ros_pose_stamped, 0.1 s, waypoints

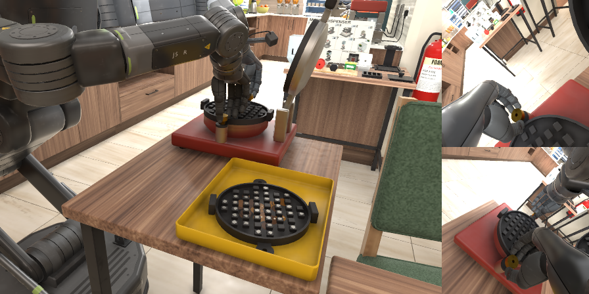R 519 73 865, -1 0 -100, -16 99 0, 22, tips 16 28 124, 22 67 125, 4 63 126, -12 62 122, -28 64 110. L 521 281 864, 0 0 -100, -15 -99 0, 20, tips 13 -29 124, 21 -63 125, 4 -64 124, -13 -60 122, -28 -62 109. Base. Camera 784 -611 1116, -33 85 -42, 92 38 5
right_pose: {position: {x: 0.5191, y: 0.0729, z: 0.8653}, orientation: {x: 0.079, y: -0.997, z: -0.001, w: 0.005}}
right_gripper: {position: 0.0223}
right_thumb: {thumb_x: 0.0159, thumb_y: 0.0276, thumb_z: 0.1245}
right_index: {index_x: 0.0215, index_y: 0.0666, index_z: 0.1254}
right_middle: {middle_x: 0.0040, middle_y: 0.0632, middle_z: 0.1256}
right_ring: {ring_x: -0.0122, ring_y: 0.0624, ring_z: 0.1218}
right_little: {little_x: -0.0279, little_y: 0.0639, little_z: 0.1096}
left_pose: {position: {x: 0.5210, y: 0.2809, z: 0.8640}, orientation: {x: 0.997, y: -0.075, z: 0.002, w: 0.001}}
left_gripper: {position: 0.0198}
left_thumb: {thumb_x: 0.0132, thumb_y: -0.0288, thumb_z: 0.1238}
left_index: {index_x: 0.0212, index_y: -0.0633, index_z: 0.1255}
left_middle: {middle_x: 0.0038, middle_y: -0.0640, middle_z: 0.1243}
left_ring: {ring_x: -0.0127, ring_y: -0.0604, ring_z: 0.1216}
left_little: {little_x: -0.0280, little_y: -0.0619, little_z: 0.1092}
base: {forward: 0.0000, left: 0.0000, turn_left: 0.000}

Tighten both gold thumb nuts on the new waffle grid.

right_pose: {position: {x: 0.5192, y: 0.0722, z: 0.8656}, orientation: {x: 0.050, y: -0.999, z: 0.000, w: 0.005}}
right_gripper: {position: 0.0053}
right_thumb: {thumb_x: 0.0161, thumb_y: 0.0439, thumb_z: 0.1200}
right_index: {index_x: 0.0207, index_y: 0.0570, index_z: 0.1235}
right_middle: {middle_x: 0.0041, middle_y: 0.0620, middle_z: 0.1241}
right_ring: {ring_x: -0.0122, ring_y: 0.0614, ring_z: 0.1218}
right_little: {little_x: -0.0278, little_y: 0.0635, little_z: 0.1096}
left_pose: {position: {x: 0.5201, y: 0.2821, z: 0.8643}, orientation: {x: 0.995, y: -0.100, z: -0.001, w: -0.001}}
left_gripper: {position: 0.0036}
left_thumb: {thumb_x: 0.0179, thumb_y: -0.0563, thumb_z: 0.1137}
left_index: {index_x: 0.0203, index_y: -0.0477, index_z: 0.1196}
left_middle: {middle_x: 0.0039, middle_y: -0.0581, middle_z: 0.1222}
left_ring: {ring_x: -0.0126, ring_y: -0.0599, ring_z: 0.1216}
left_little: {little_x: -0.0279, little_y: -0.0615, little_z: 0.1092}
base: {forward: 0.0000, left: -0.0001, turn_left: 0.000}
